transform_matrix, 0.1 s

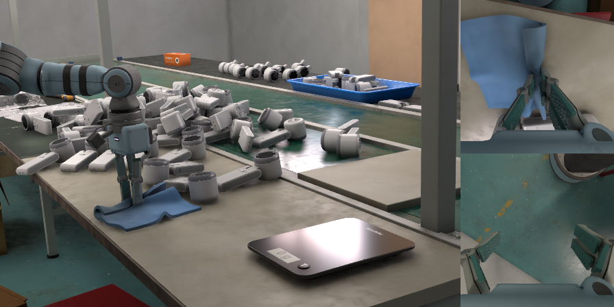R 430 -354 865, 0 0 -100, 0 100 0, 120. L 310 475 775, 2 -1 -100, -81 58 -2, 10. Camera 908 -738 1163, -30 93 -23, 95 29 -6
right matrix: -1.000 0.000 0.002 0.430 0.000 1.000 0.001 -0.354 -0.002 0.001 -1.000 0.865; gripper: 0.120
left matrix: -0.582 -0.813 0.018 0.310 -0.813 0.582 -0.009 0.475 -0.004 -0.020 -1.000 0.775; gripper: 0.010

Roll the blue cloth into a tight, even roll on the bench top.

left matrix: -0.582 -0.813 0.007 0.309 -0.813 0.582 -0.003 0.476 -0.002 -0.007 -1.000 0.774
